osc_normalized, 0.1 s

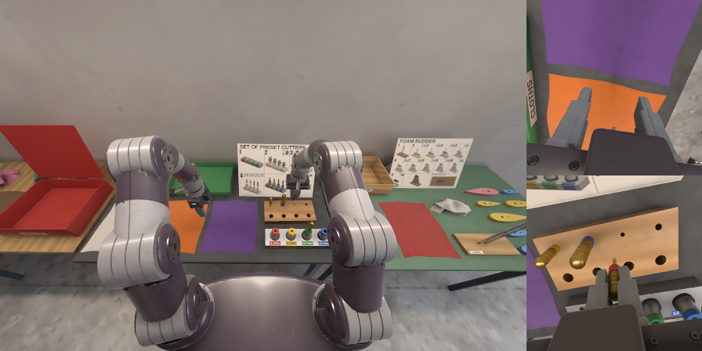R 514 -148 153, 1 0 -100, -1 -100 0, 13. L 431 258 168, 0 -1 -100, -100 1 0, 52. Base. Head 0 48. Camera 22 0 838, 67 0 -74, 0 -100 0

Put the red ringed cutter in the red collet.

[-0.062, 0.053, 0.017, 0.000, 0.000, 0.000, 1.00, 0.000, 0.000, 0.000, 0.000, 0.000, 0.000, -0.11, 0.000, 0.000, 0.000, 0.000, 0.000]
